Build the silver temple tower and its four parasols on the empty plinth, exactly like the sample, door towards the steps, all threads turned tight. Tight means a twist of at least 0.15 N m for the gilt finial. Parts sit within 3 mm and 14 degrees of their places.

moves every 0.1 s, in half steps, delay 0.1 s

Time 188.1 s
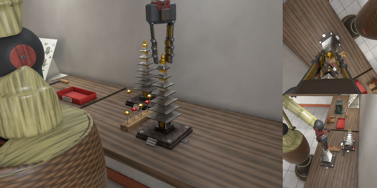C521 R516553477500600500413500451033e449428418

R500498497500386500500
R500496497500386500500
R500496497498384499500
R498498499498384499500
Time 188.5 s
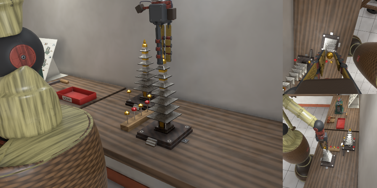C521 R516553477500600500467500406033e449428418

R498498499500386500500
R500498497500386500500
R500496497500386500500
R500496497498386499500
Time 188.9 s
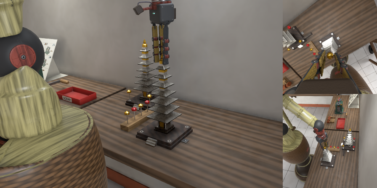C521 R516553477500600500557500418033e449428418

R498496499498386499500
R498498499500386500500
R500498497500386500500
R500498497500386500500
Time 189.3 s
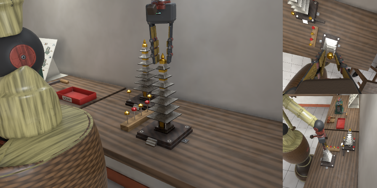C521 R516553477500600500597500475033e449428418

R500496497500386500500
R498496499500386500500
R498496499500386497500
R498498499500384497500
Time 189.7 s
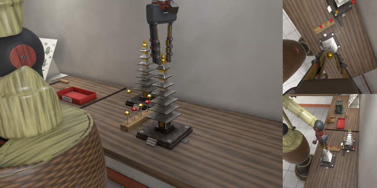C521 R516553477500600500578500563033e449428418

R500498497500384500500
R500498497500386500500
R500496497500386500500
R497496497498386499500
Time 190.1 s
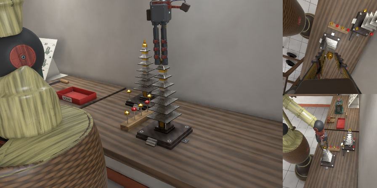C521 R516553477500600500516500599033e449428418

R498496499498392499484
R498498499500426500500
R500498497500464500500
R500498497500488500500
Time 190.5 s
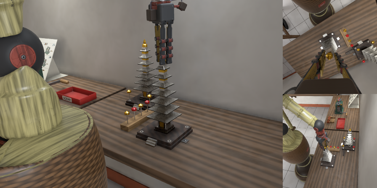C521 R516553477500600500454500589033e449427418

R500496497
hold
hold
hold
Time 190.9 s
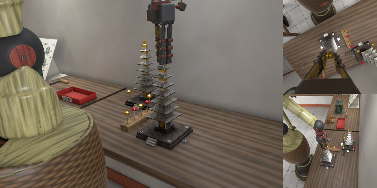C521 R516553477500600500452500587023e449427418

hold
hold
R498496499500500500490
hold
R498494499
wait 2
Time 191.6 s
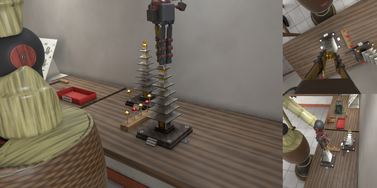C521 R516553477500600499452501588023e449428418

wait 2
R498494499503546500500
R498494499503592500500
R498494499502614501500
R498494499502614501500
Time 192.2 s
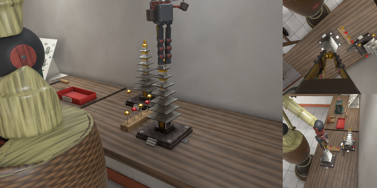C521 R516553477501600500491500600023e449427418

R498494499502614501500
R498494499503614500500
R498494499503616500500
R498494499503616500500
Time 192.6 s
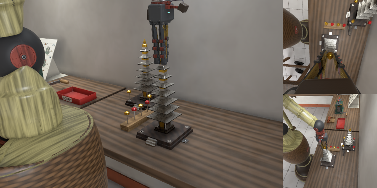C521 R516553477500600500559500581023e449427418

R498494499502614501500
R498494499502610501500
R498494499501584498500
R497494500501556498500
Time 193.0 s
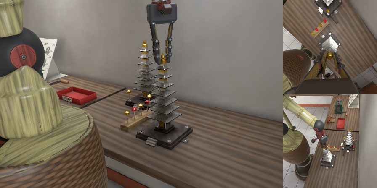C521 R516553477500600500599500512023e449427418

R497494500501542498500
R497494500500540500500
R498494499500538500500
R498494499501538498500
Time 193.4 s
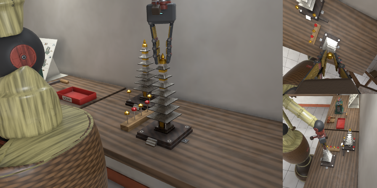C521 R516553477500600500597500477023e449427418

R498494499501538498500
R497494500501538498500
R497494500500538500500
R497494500500540500500
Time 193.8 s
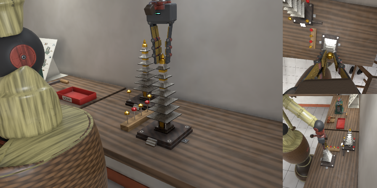C521 R516553477500600500586500449023e449427418

R497494500501540498500
R497494500501538498500
R497494500500538500500
R497496500500538500500
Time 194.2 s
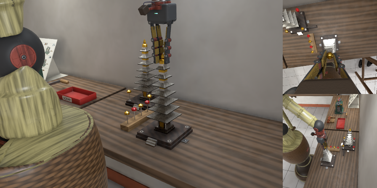C521 R516553477500600500571500429023e449427418

R497496500500538500500
R497496500501538498500
R497496500501538498500
R497496500500540500500
